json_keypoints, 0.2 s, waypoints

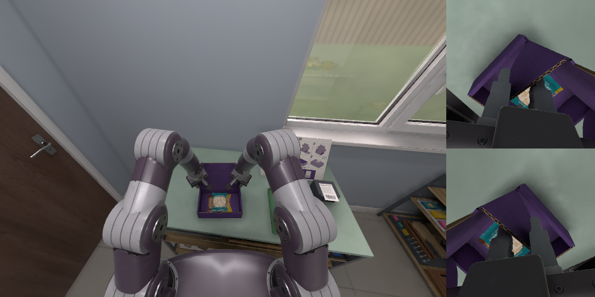R 484 -94 194, 26 -2 -97, -55 -83 -13, 24. L 481 121 194, 25 2 -97, 56 -82 13, 26. Base. Camera 26 -1 884, 73 -1 -69, -1 -100 0
{"right": {"points": [453.4, -90.9, 309.7, 496.5, -75.4, 196.7, 472.4, -111.7, 191.0]}, "left": {"points": [450.6, 118.4, 310.1, 494.1, 102.1, 197.1, 468.3, 139.6, 191.1]}, "base": [0.0, 0.0, 0.000]}

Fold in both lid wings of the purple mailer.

{"right": {"points": [452.0, -110.3, 310.5, 492.4, -84.3, 198.0, 476.2, -127.9, 192.0]}, "left": {"points": [452.0, 136.1, 311.4, 492.1, 109.9, 198.7, 474.7, 155.0, 192.5]}, "base": [0.0, -0.1, 0.000]}
